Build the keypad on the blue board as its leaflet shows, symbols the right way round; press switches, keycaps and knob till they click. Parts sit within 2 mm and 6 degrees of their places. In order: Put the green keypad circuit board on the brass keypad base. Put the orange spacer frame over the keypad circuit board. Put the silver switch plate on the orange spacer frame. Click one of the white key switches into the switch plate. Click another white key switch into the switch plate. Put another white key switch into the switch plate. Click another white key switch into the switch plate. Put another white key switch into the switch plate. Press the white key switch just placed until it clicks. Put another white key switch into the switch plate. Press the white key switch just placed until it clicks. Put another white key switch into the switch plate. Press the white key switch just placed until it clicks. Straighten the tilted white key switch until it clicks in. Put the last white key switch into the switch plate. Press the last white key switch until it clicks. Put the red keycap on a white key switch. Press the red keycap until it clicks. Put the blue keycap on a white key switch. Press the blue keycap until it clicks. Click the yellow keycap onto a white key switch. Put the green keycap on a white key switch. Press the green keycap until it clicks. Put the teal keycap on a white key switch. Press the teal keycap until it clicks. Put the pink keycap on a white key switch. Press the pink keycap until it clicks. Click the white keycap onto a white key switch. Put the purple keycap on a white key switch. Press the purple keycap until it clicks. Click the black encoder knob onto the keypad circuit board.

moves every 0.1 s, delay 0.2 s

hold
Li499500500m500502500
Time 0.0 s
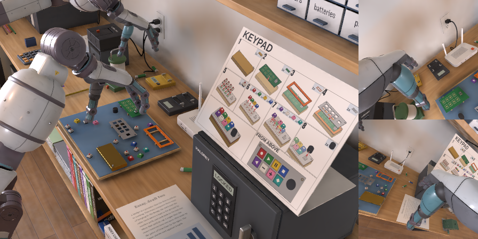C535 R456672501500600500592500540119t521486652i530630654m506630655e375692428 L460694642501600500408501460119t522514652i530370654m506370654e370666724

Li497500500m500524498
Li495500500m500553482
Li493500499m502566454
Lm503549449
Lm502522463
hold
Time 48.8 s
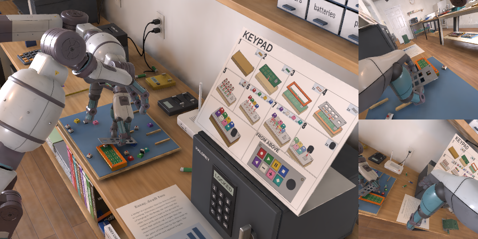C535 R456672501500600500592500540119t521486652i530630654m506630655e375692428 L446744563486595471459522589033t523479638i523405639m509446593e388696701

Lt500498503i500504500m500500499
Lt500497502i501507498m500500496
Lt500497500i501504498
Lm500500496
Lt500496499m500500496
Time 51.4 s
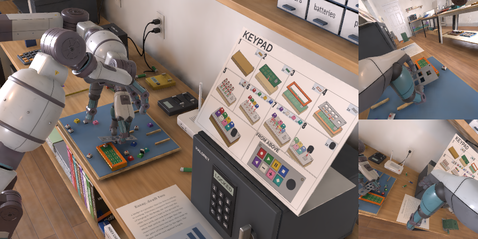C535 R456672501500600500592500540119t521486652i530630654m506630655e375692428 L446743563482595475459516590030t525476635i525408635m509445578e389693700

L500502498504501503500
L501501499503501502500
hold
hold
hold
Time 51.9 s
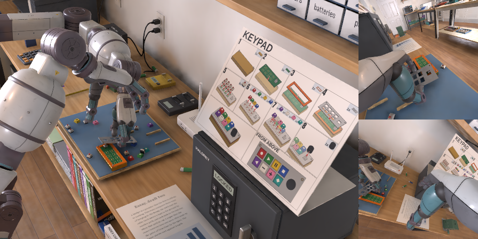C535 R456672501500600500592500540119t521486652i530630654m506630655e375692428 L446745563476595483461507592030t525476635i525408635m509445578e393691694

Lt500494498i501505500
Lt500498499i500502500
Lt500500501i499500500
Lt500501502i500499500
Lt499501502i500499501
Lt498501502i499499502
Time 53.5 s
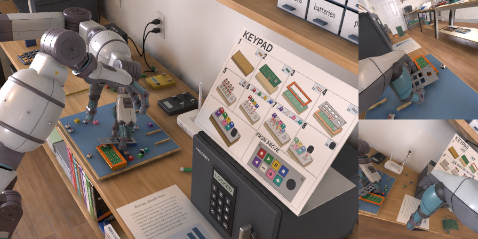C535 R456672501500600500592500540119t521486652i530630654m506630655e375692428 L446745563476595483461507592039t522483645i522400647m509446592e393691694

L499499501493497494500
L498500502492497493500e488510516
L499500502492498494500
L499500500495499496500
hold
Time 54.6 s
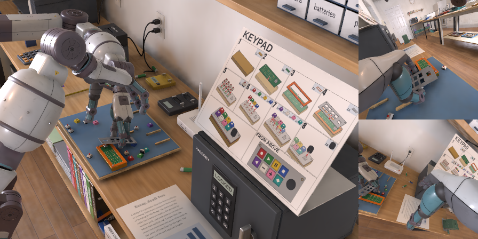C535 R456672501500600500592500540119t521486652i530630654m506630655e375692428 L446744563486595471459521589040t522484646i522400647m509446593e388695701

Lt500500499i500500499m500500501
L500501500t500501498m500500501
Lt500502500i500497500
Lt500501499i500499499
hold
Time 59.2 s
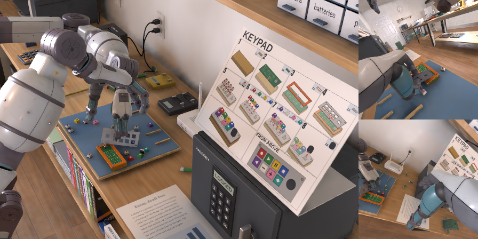C535 R456672501500600500592500540119t521486652i530630654m506630655e375692428 L446739561489596473476524594000t524454633i528435635m509446588e390698697

L500502499t501497497i501505497m500500501
L500501499t501494496i501508496m500500497
L500499499t501491495i502509494m500500496
L500497500500500500500i502508495m500500496
L500494500i502509495m500500496
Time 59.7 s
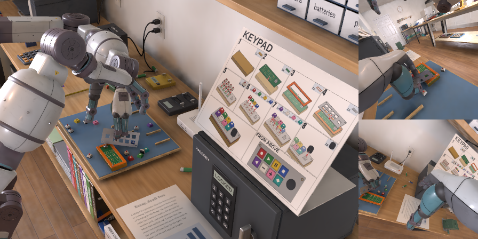C535 R456672501500600500592500540119t521486652i530630654m506630655e375692428 L446738561489596473476524594000t524452633i528435636m509446589e390697697

L500492500m500500496e501492501
L500492500m500500496
L500492500
L500493500m500499497
L500494500
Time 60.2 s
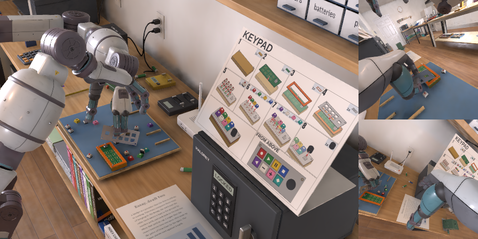C535 R456672501500600500592500540119t521486652i530630654m506630655e375692428 L446735561489596473476524594000t524452633i529436636m509446582e390695697

L500496500
hold
hold
hold
L500498501500501500500
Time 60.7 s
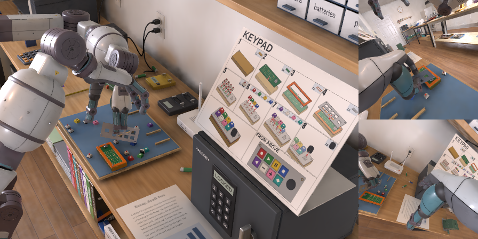C535 R456672501500600500592500540119t521486652i530630654m506630655e375692428 L446733561489596473476524594000t524452633i529436636m509445579e390694697

L500497502500503499500
L499497504500505499500
L498497506500507499500
L498498508501509498500
L499499509501511497500
L498499509500513497500e501505496
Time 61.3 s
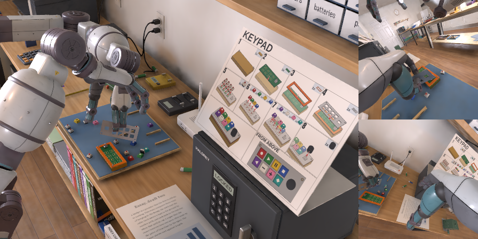C535 R456672501500600500592500540119t521486652i530630654m506630655e375692428 L446731562489596474483524595000t524452633i529436636m509445579e390695697

L498500511500515497500e502505495
L498500512500516496500e502505495
L497501513500516496500e502506495
L497502514500517496500e502505494
L497502514499518496500e503505493
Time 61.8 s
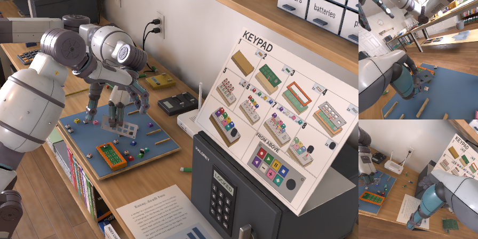C535 R456672501500600500592500540119t521486652i530630654m506630655e375692428 L445731569489597477512524596000t524452633i529436636m509445579e391699695

L497503514499518497500e504504492
L497504514499518497500e504503492
L498504513499518496500t502491495m500499499
L498504513499517496500
L497504513499516497500
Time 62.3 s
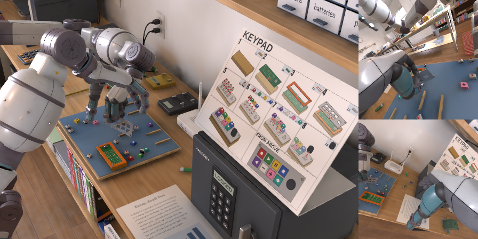C535 R456672501500600500592500540119t521486652i530630654m506630655e375692428 L443733576489597477541525588000t524452633i529436636m509445579e391701693

L498505513499515498500
L498505511499514498500
L498505509499513498500e503499495
L498505508499510499500e503498496
L499505507499508499500
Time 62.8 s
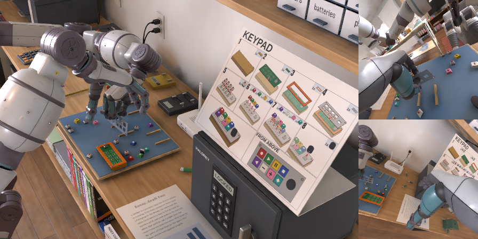C535 R456672501500600500592500540119t521486652i530630654m506630655e375692428 L442735583489597477566525571000t524452633i529436636m509444579e392704689

L500505505500506499500
L500504503500504499500
L499503501
hold
L500500500
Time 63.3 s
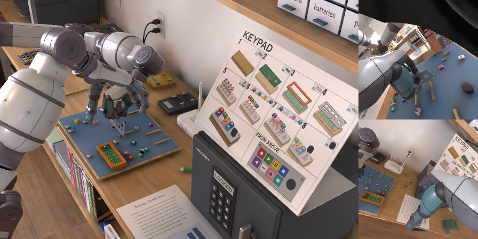C535 R456672501500600500592500540119t521486652i530630654m506630655e375692428 L441737586488596477576524561000t524452633i529436636m509444579e393704688

hold
hold
L500501500
L500502500
L501504500
L501505500
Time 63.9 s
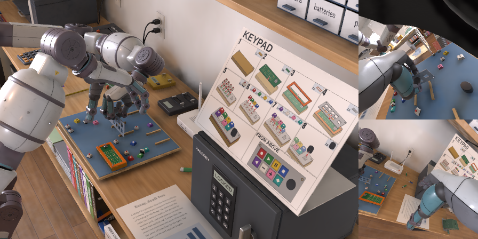C535 R456672501500600500592500540119t521486652i530630654m506630655e375692428 L441738586488597477576524560000t524452633i529436636m509444579e393704688

L500505500
L500503501
L500502501
hold
Lt503491495i500508495
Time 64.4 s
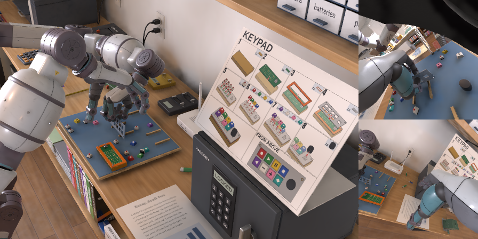C535 R456672501500600500592500540119t521486652i530630654m506630655e375692428 L442740586488597477576524560000t524452633i529436636m509444579e393706688

hold
hold
Lt501495498i501504498
Lt499500500i501500500
Lt499501500i500499500
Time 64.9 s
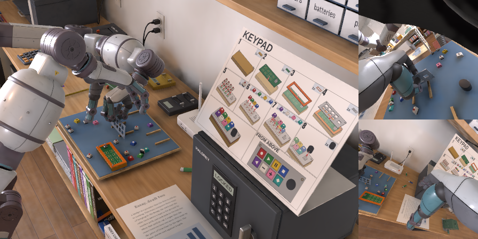C535 R456672501500600500592500540119t521486652i530630654m506630655e375692428 L442740586488597477576524560000t525452633i528435636m509444579e393706688

L501499500
Lt500502500i499497500m500500501
L500500500t500505500i499493500m500501506
Lt500506500i499492500m500502509
Lt500504500m500502509
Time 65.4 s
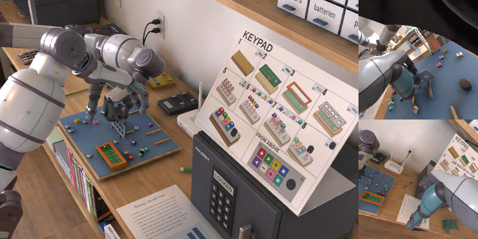C535 R456672501500600500592500540119t521486652i530630654m506630655e375692428 L442740586488597477576524560000t524454633i528433636m509444579e393706688

Lt500501500m500500507
Lt500499500m500500505
L500499500i500500499
L500497500m500500502
L500496499
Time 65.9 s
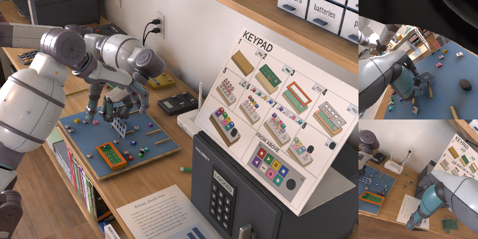C535 R456672501500600500592500540119t521486652i530630654m506630655e375692428 L442740586488597477576524560002t524458633i527426636m509446591e393706688

L499496499
L499496499
L500497500
hold
hold
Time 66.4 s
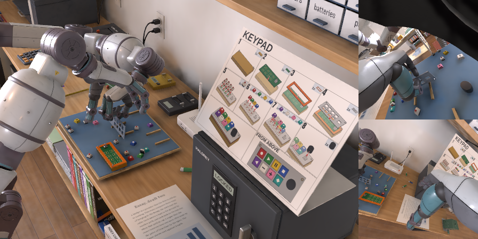C535 R456672501500600500592500540119t521486652i530630654m506630655e375692428 L441738586488597477576524560001t524457633i527426635m509446592e393705688

L500499500t500502500i499498500
L501498500500500501500t500506500i499495500
L501498500501500501500t500509501i499491500
L501500500t501511501i499490500
L502501500502501501500t501511500i499489500e503494497
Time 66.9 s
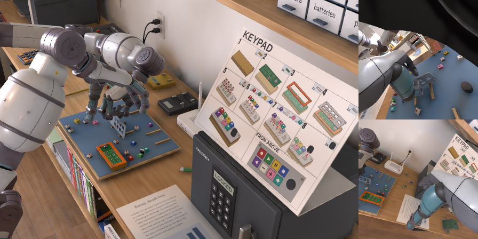C535 R456672501500600500592500540119t521486652i530630654m506630655e375692428 L442738586487597477576524561009t524462633i526421635m509446593e393704687

L503502501t500509501i499491500
L503502501502500501500t500505500
L503504502502500502500t500502499
L504504502502500502500t500501499
L505505502502500502500
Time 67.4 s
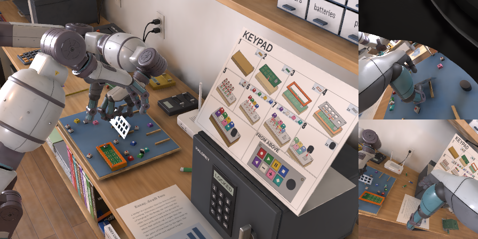C535 R456672501500600500592500540119t521486652i530630654m506630655e375692428 L443738586485597480576524561026t524474634i525409635m509446593e395703686

L505506502502500501500
L505507502502501501500
L504508503
L504508503501500501500
L505508503
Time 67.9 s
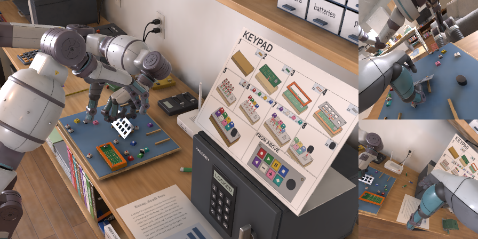C535 R456672501500600500592500540119t521486652i530630654m506630655e375692428 L445741588482597483576524561027t524475633i525409635m509446593e396703683

L504508502501500500500
L503507502501500500500
L503506502
L503504502
L503503502e501497499
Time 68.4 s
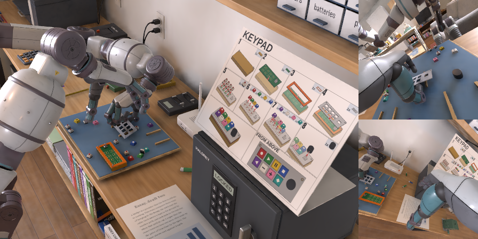C535 R456672501500600500592500540119t521486652i530630654m506630655e375692428 L447746589481597485575524561027t524475633i525409635m509446593e396705681

L503501502
L504500502
L503500502
L502500501
hold
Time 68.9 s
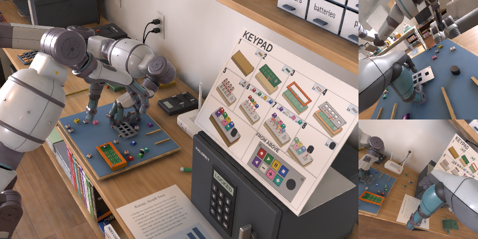C535 R456672501500600500592500540119t521486652i530630654m506630655e375692428 L449747590481597485575524561027t524475633i525409635m509446593e397704680

L501500500
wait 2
L500496500t500502500i500499500
L500493500t497505506i499495506
L500491500t498506508i498497506
L500492500t496504507i498496507
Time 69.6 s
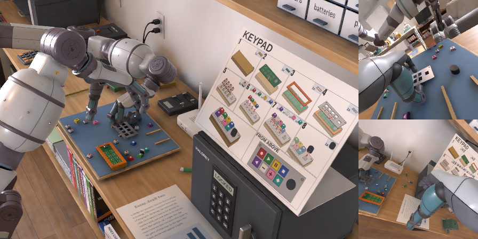C535 R456672501500600500592500540119t521486652i530630654m506630655e375692428 L449746591481597485575524561028t524475633i525408635m509446593e397704680

L500493497503502497500t500502503i499498503
L500495493505503494500
L500494487508505489500e507479495
L500493486510506487500
L500493489508504490500
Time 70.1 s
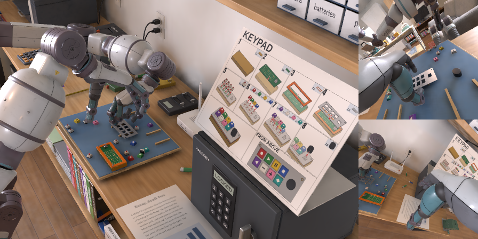C535 R456672501500600500592500540119t521486652i530630654m506630655e375692428 L450742589485598489578519560037t522481642i523403643m509446593e398700679

L500495494504502494500
hold
hold
L500500500
hold
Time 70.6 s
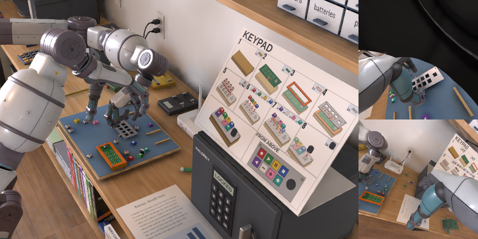C535 R456672501500600500592500540119t521486652i530630654m506630655e375692428 L450740585500600500583500556037t522481641i523403643m509446593e401692677

hold
hold
L499500501
L498501502
L497503504
L496505506
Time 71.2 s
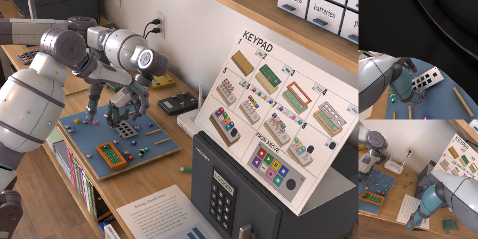C535 R456672501500600500592500540119t521486652i530630654m506630655e375692428 L450740585500600500583500556037t522481641i523403643m509446593e400693677

L497507505
L498509503
L499510502
L499510501e499502501
L500510500
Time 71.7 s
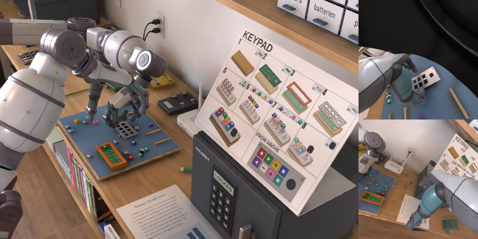C535 R456672501500600500592500540119t521486652i530630654m506630655e375692428 L449743587500600500583500556037t522481641i523403643m509446593e399695680

L500509500
L500507500
L500504500
hold
L500502500
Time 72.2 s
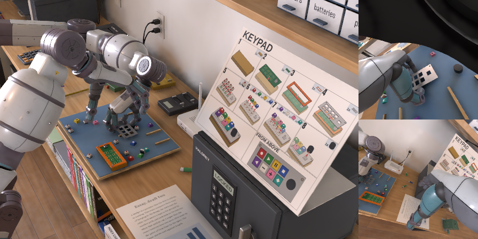C535 R456672501500600500592500540119t521486652i530630654m506630655e375692428 L448747588500600500583500556037t522481641i523403643m509446593e399697680

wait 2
Lt501500501
L500503500t501496494i501503495
L500504500t502495492i502505492
hold
Lt500500502i500501501
Lt500498504i500503503m500500498
Lt499495503i500507502m500501496
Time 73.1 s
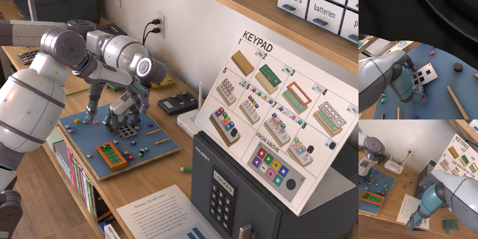C535 R456672501500600500592500540119t521486652i530630654m506630655e375692428 L449749588500600500583500556031t524477634i524406636m509446593e399697680

Lt500492500i501508499
Lt500492498i501507498m500500496
Lm500500496
Lm500500496
Lm500500496
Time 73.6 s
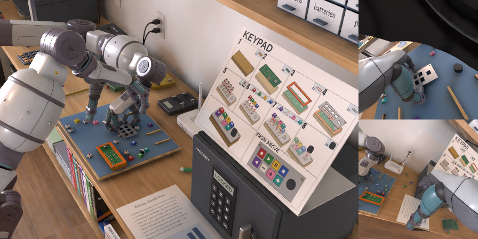C535 R456672501500600500592500540119t521486652i530630654m506630655e375692428 L448748588500600500583500556030t523477638i524407639m509446588e399697680

L500501500t500497499i500504499m500500496
L500500500t500498499i500502499m500499498
L500500500
L500499500m500499502
Lt501497499
L500498500i500503499m500500502
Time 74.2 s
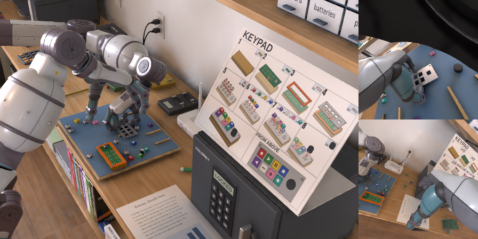C535 R456672501500600500592500540119t521486652i530630654m506630655e375692428 L448748588500600500583500556030t523477637i524407638m509445582e399697680

L500498500
L500497500
L500496500m500500501
L500495500
L500495500
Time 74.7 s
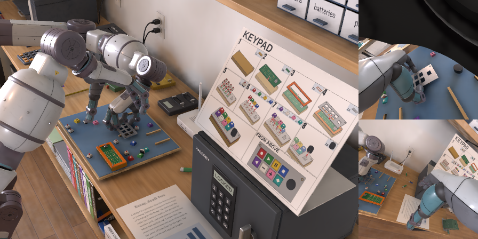C535 R456672501500600500592500540119t521486652i530630654m506630655e375692428 L448747588500600500583500556028t524475636i524408638m509445584e399697680

L500496500
hold
hold
hold
L500499497
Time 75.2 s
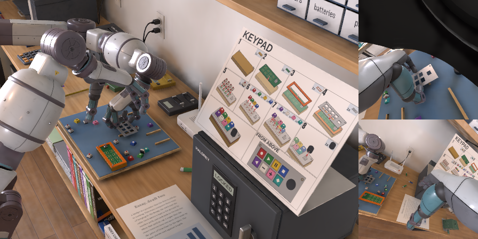C535 R456672501500600500592500540119t521486652i530630654m506630655e375692428 L448745588500600500583500556028t524475636i524408638m509445585e399696680

L499496494
L499492490500501500500
L498490485e505492491
L497489479e507491487
L496487474e507493484
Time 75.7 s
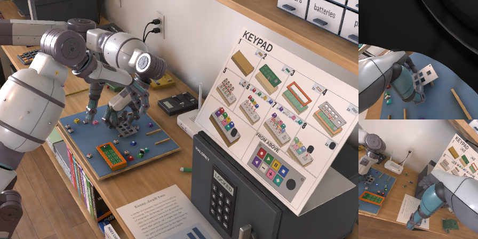C535 R456672501500600500592500540119t521486652i530630654m506630655e375692428 L448743585500600500583500556028t524475636i524408638m509445585e400695678

L496487469499501500500e508489481
L496488466e509479480
L496490466499501500500e508482479
L495492467499501499500e507491478
L495496467e507498475
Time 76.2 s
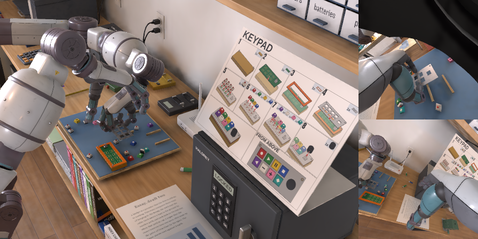C535 R456672501500600500592500540119t521486652i530630654m506630655e375692428 L446737571500600499584500555028t524475636i524408638m509445585e404688669

L496499467499501500500e506500474
L496502468e505501475
L496504471499501500500e503502479
L496505477499501499500
L497505483
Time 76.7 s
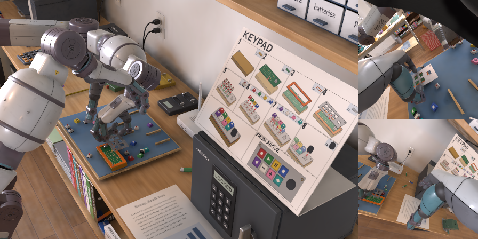C535 R456672501500600500592500540119t521486652i530630654m506630655e375692428 L443735551500600498585501553028t524475636i524408638m509445585e408686653

L498505488
L499504493
L500502497
hold
L500500500t499498499
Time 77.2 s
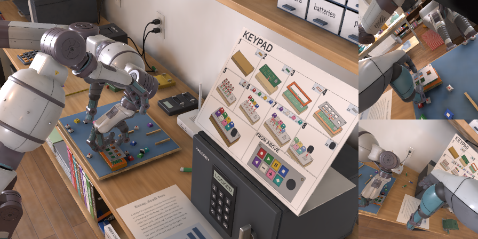C535 R456672501500600500592500540119t521486652i530630654m506630655e375692428 L442738544501600498585501552028t524475636i524408638m509445585e408688649

hold
hold
L500501501i500502499
L500501502499500500500
L501503503
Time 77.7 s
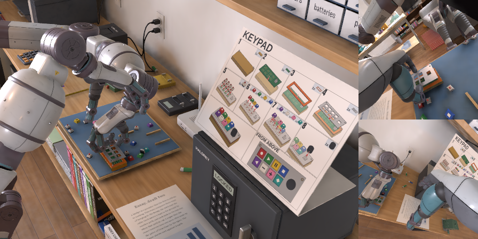C535 R456672501500600500592500540119t521486652i530630654m506630655e375692428 L442738544501600498585501553028t523475636i524408638m509445585e408688648

L501504503
L500506502t500498499
L500506501
L500507500
L500507500
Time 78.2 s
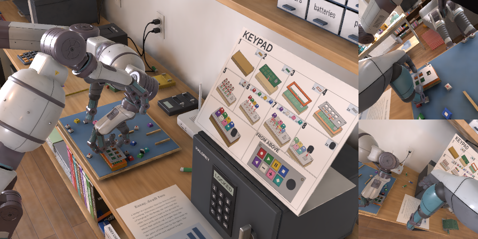C535 R456672501500600500592500540119t521486652i530630654m506630655e375692428 L442740545501600497585501553028t523475636i524408637m509445585e408689650

L500506500
L500505500
L500504500e500499501
L500503500
hold
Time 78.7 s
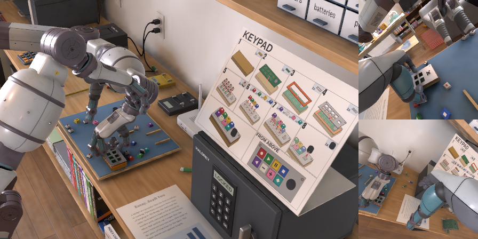C535 R456672501500600500592500540119t521486652i530630654m506630655e375692428 L442744545501600497585501552028t523475635i524408637m509445585e407691650

L500500500
hold
Lt501498500
Lt500499500
Li500501500
L500499500t500500501i500500501
L500498500t499501502i500499502
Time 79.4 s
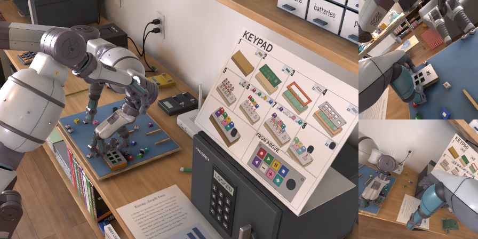C535 R456672501500600500592500540119t521486652i530630654m506630655e375692428 L442744545501600497585501552028t524475636i524408637m509445585e407691650

L500497500t497501501i499498502
L500496500t499502503i499498503
L500496500t498503505i499497504m500500502
L498496501t498504504i499497503m500500505
L495496504500499500500m500500506
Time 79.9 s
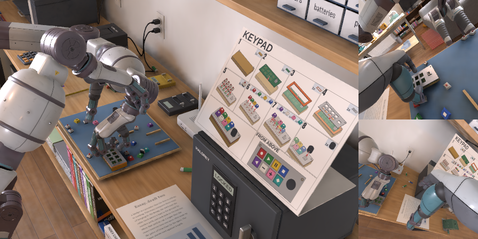C535 R456672501500600500592500540119t521486652i530630654m506630655e375692428 L442742545501600497585501553031t522477638i523406641m509445585e408690650

L487495512500496500500t500502501
L477494521500493500500t502501500m500500503e493498538
L465493531501490500500t503501500e488497554
L456494539501487501500e482499564
L450500543501485502500e475503569
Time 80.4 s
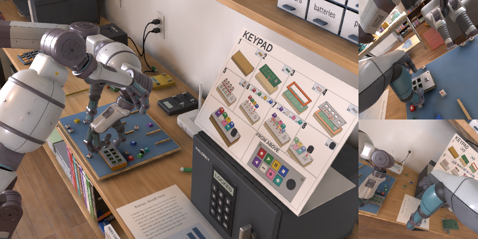C535 R456672501500600500592500540119t521486652i530630654m506630655e375692428 L437740550501600497582500557036t521481642i523403643m509445592e406690659

L450505543500485502500e470504568
L453509540500486502500e469504560
L459509535500488502500e471504550
L470508525500492502500
L482506515500495502500
